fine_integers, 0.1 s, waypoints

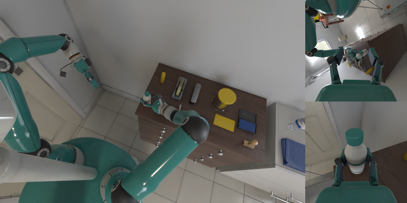R 537 -78 79, 33 90 -29, 94 -34 0, 45. L 433 153 229, -35 -70 -63, 45 46 -76, 70. Camera 133 -236 891, 44 12 -89, 36 -93 5
53685,-7779,7930,-17133,-12010,-12668,4542,43308,15320,22883,-8929,-25887,13019,7001

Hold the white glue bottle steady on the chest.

53669,-7788,7983,-17117,-12057,-12657,3624,45912,8555,21667,-19187,-22690,10191,6405
